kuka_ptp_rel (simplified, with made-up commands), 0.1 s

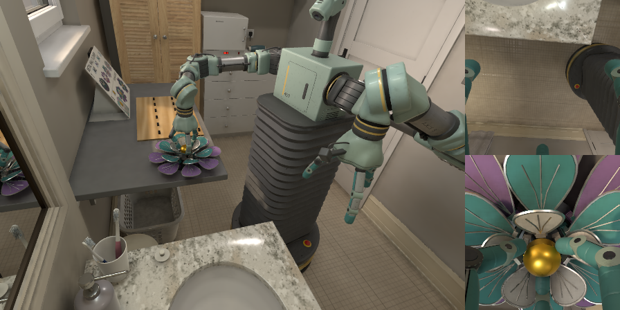R joints 84 23 -88 88 -131 109 67, 536 -97 72, -1 -1 -100, -79 61 0, 42, tips 0 -29 145, 24 11 146, -27 16 146. L joints 113 79 -87 104 -141 151 -101, 373 478 275, 0 0 -100, 40 -91 0, 142, tips 0 82 147, 71 -41 147, -71 -41 147. Torso joints 349. Base. Camera 818 707 645, -44 -69 -58, -87 48 9

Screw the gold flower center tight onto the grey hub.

R: GRIP(39.0)
R: SET_thumb({thumb_x 0.0, thumb_y 1.4, thumb_z -0.7})
R: SET_index({index_x 1.1, index_y -0.3, index_z 0.5})
R: SET_middle({middle_x 1.4, middle_y -0.2, middle_z -0.7})
